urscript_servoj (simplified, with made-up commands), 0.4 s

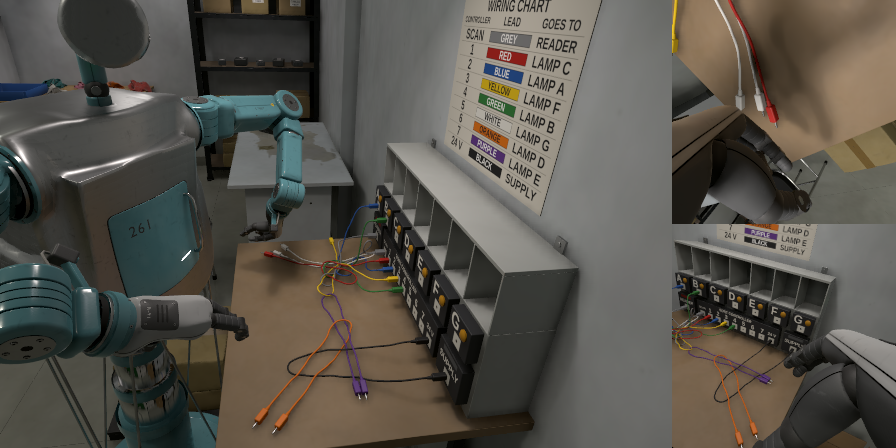R joints 69 83 -64 129 111 -46 10, 362 -199 295, -24 46 -85, 82 57 8, 96, tips 15 -12 123, 21 106 124, 4 106 125. L joints 88 81 -130 135 76 -92 96, 92 360 106, -88 -19 -44, -21 -68 70, 14, tips 16 -26 124, 15 -68 126, 6 -43 74. Torso joints 357. Base. Camera 683 -536 692, -30 84 -46, 93 36 3
right: servoj([1.1969, 1.4430, -1.1179, 2.2458, 1.9397, -0.7976, 0.1795])
right: rq_move(0)
right: set_thumb([0.015, -0.012, 0.123])
right: set_index([0.021, 0.106, 0.124])
right: set_middle([0.004, 0.106, 0.125])
left: servoj([1.5302, 1.4167, -2.2649, 2.3575, 1.3323, -1.6000, 1.6830])
left: rq_move(217)
left: set_thumb([0.016, -0.026, 0.124])
left: set_index([0.015, -0.068, 0.126])
left: set_middle([0.006, -0.043, 0.074])
set_torso([0.357])
set_base([0.000, 0.000, 0.0000])

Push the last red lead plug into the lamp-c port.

right: servoj([1.1995, 1.4439, -1.1157, 2.2467, 1.9417, -0.7999, 0.1811])
left: servoj([1.5459, 1.3914, -2.3071, 2.3855, 1.2030, -1.7912, 2.1137])
left: set_thumb([0.016, -0.027, 0.124])
left: set_index([0.015, -0.067, 0.126])
left: set_middle([0.006, -0.044, 0.074])
set_torso([0.356])
